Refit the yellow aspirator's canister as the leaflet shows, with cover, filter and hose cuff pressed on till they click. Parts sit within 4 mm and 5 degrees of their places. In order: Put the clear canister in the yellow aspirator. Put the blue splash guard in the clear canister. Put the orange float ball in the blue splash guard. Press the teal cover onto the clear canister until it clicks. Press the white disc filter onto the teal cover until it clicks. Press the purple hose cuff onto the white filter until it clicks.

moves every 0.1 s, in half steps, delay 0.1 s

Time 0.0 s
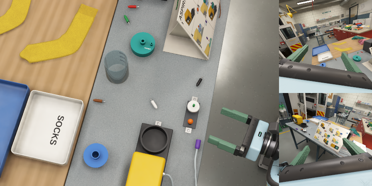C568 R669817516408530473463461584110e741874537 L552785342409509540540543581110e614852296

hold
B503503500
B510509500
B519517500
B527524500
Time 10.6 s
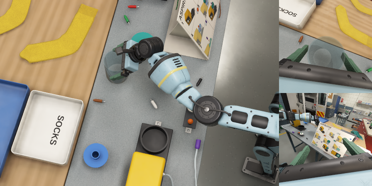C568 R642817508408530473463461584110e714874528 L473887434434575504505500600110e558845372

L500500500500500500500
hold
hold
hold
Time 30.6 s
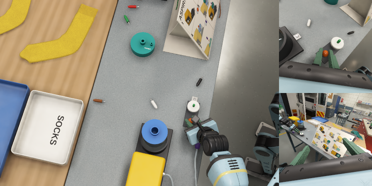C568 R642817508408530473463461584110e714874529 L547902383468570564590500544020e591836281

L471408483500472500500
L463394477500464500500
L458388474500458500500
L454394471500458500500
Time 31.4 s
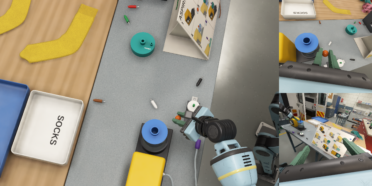C568 R642817508408530473463461584110e714874529 L532864373442570542558499581020e593828279

L436506458500474500500
L458506472500484500500
L480504486498492500500
hold
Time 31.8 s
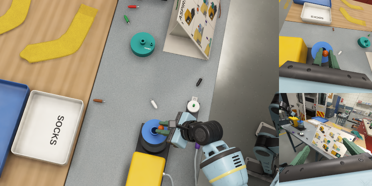C568 R642817508408530473463461584110e714874529 L516863363434569528538499593020e591830280

L500500500500500502500
hold
hold
hold
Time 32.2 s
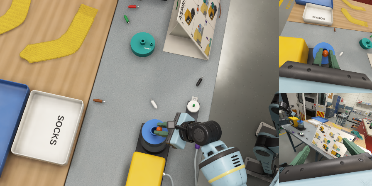C568 R642817508408530473463461584110e714874529 L515863361433569526536500593020e590830281

hold
L496502501
L489506504
L485512505
L484516507
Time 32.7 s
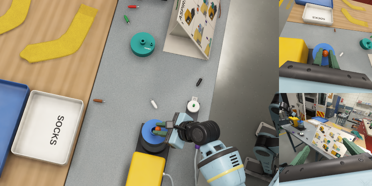C568 R642817508408530473463461584110e714874529 L514864362433569526536500593020e590831281

L489516506
L493516503
L498512500
L500508500
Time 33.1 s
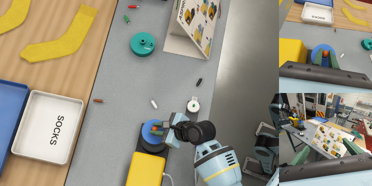C568 R642817508408530473463461584110e714874529 L511867363433569526536500593020e588833283

hold
hold
hold
L500500500500500500513
hold
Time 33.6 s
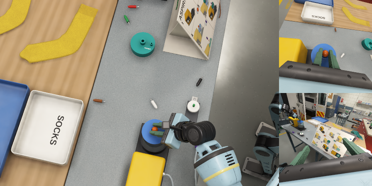C568 R642817508408530473463461584110e714874529 L511868363433569526536500593020e588833283

hold
hold
hold
hold
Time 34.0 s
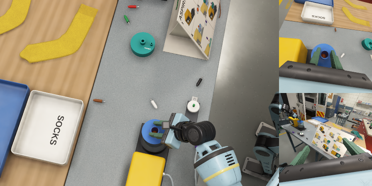C568 R642817508408530473463461584110e714874529 L511868363433569526536500593033e588833283

hold
hold
L504492499
L509482497
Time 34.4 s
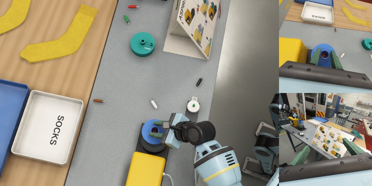C568 R642817508408530473463461584110e714874529 L511868363433569526536500593033e588833283

L514470501500502500500
L515466509500506500500
L499474538502514500500
L479484569502522500500
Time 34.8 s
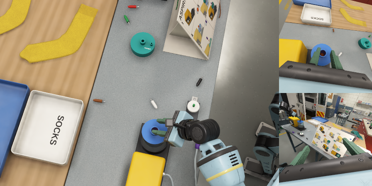C568 R642817508408530473463461584110e714874529 L514862364433569528539500592033e589831282

L463498593502528500500
L455504606502532502500
L454506610504532503500e435532578
L456506610504532503500e441526581
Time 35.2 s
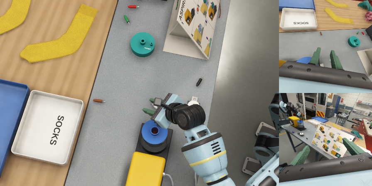C568 R642817508408530473463461584110e714874529 L505861385441568543558499581033e576839294

L454504610503534505500
L456508610504534503500
L469516606504532503500
L483528607504532503500
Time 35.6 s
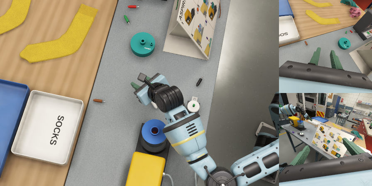C568 R642817508408530473463461584110e714874529 L496863410453566558577498564033e564845312

L500542602502534502500
L512554600502534502500
L521560599504532503500
L525562598504532503500
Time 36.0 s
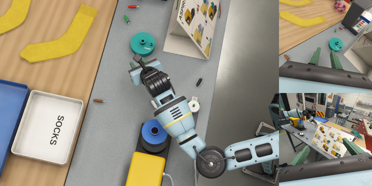C568 R642817508408530473463461584110e714874529 L497873432469565569591498542033e559850331

L524558592504532503500
L522552583504528503500
L515538562502520502500
L509524538500512502500
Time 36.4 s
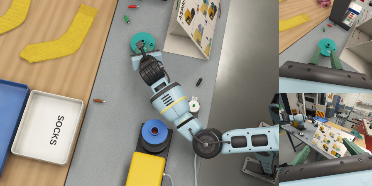C568 R642817508408530473463461584110e714874529 L502885452484563576598499521033e559857348

L503508517500506502500
hold
hold
hold
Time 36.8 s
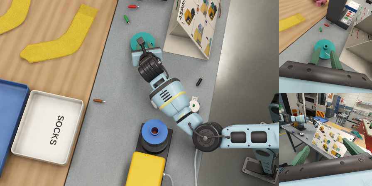C568 R642817508408530473463461584110e714874529 L503887455487563577599500517033e559857354

hold
L499508504
L500514512
L500526524
L496534532
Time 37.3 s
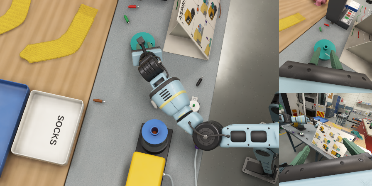C568 R642817508408530473463461584110e714874529 L502889457487563577599500517033e559858355

L498538536
L498534536
L497528530
L496520522
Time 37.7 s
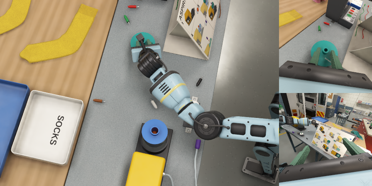C568 R642817508408530473463461584110e714874529 L502897464487563577599500517033e561860365

L498510514
L499506508
hold
hold
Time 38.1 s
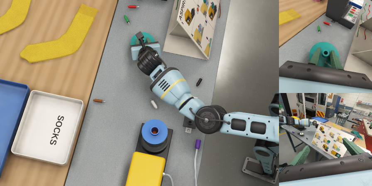C568 R642817508408530473463461584110e714874529 L502900467487563577599500517033e562859370

L500500500500500500479
hold
hold
hold
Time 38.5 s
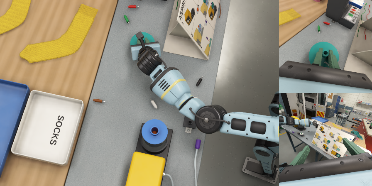C568 R642817508408530473463461584110e714874529 L502900467487563577599500517020e562859370

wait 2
L500492500
L498480498
L496460487500494500500
L496444475500486500500
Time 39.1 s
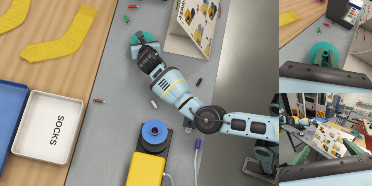C568 R642817508408530473463461584110e714874529 L501898467487563577599500517019e562859370

L492426454500474500500
L489416437500464498500
L488412429500460498500
L489412427500458498500
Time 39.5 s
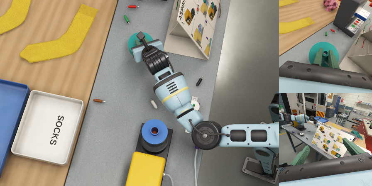C568 R642817508408530473463461584110e714874529 L499880456470563572592500539019e558854354

L488414423500456500500
L492420419500456500500
L503436413500456498500
L517456407500456498500
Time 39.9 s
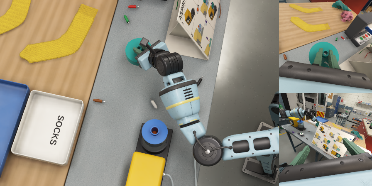C568 R642817508408530473463461584110e714874529 L497862438448563558574500567019e556847340

L530480400500456498500
L542496392500454498500
L547502388498454498500
L549504389498456498500
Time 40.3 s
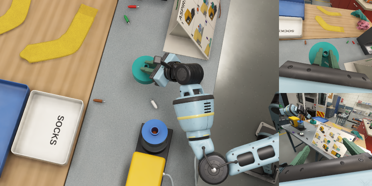C568 R642817508408530473463461584110e714874529 L505857415431562538548499588019e559846325

L549506387498456498500
L551506387498456498500e527490442
L551504387498454498500e526486446
L551504387498454498500e525484450
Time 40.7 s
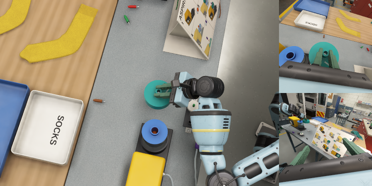C568 R642817508408530473463461584110e714874529 L516857391423562513517499599019e565845311

L550506393498458498500
L546506403498462498500
L533504429498472498500
L520504457498482498500
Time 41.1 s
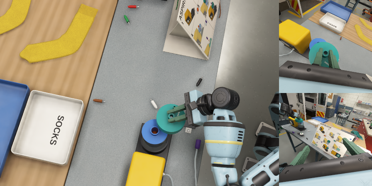C568 R642817508408530473463461584110e714874529 L526857369422562490487499599019e571841300

L509504481498490498500
hold
L500502500
hold
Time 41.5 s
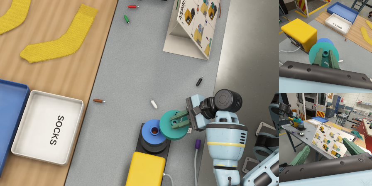C568 R642817508408530473463461584110e714874529 L528858365424563485481500598019e573841298

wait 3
L490500498
L478502496
L461504493
L449504491
